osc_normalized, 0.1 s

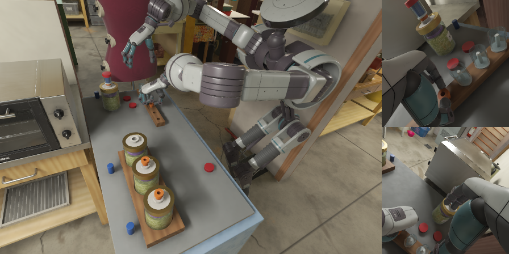R 718 -201 255, 0 0 -100, 92 40 0, 103, tips 21 -4 153, 33 120 155, 9 120 155. L 682 -122 48, 0 0 -100, -100 6 0, 10, tips 24 -36 133, 26 -77 135, 9 -55 82. Camera 783 772 673, -27 -71 -64, -96 27 11

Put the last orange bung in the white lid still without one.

[0.000, 0.000, 0.000, 0.000, 0.000, 0.000, -0.74, 0.000, 0.000, 0.000, 0.000, 0.000, 0.000, 0.000, 0.000, 0.000, 0.008, 0.026, 0.059, 0.000, 0.000, 0.000, 1.00, 0.000, 0.000, 0.000, 0.000, 0.000, 0.000, 0.000, 0.000, 0.000]
